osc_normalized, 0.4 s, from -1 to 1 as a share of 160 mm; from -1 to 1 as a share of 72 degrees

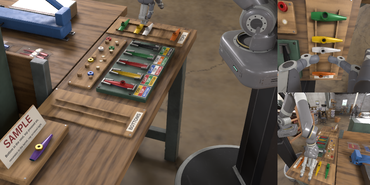R 329 -513 58, -3 -4 -100, -55 -83 5, 24, tips 0 -25 158, 30 125 157, 0 22 160, -30 123 158. Base. Camera 790 1213 976, -19 -78 -60, -97 23 1

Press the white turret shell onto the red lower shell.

[0.001, 0.002, -0.131, 0.000, 0.000, 0.000, 0.68, 0.000, 0.000, 0.000, 0.000, 0.000, 0.000, 0.000, 0.000, 0.000, 0.000, 0.000, 0.000, 0.000, 0.000, 0.000]
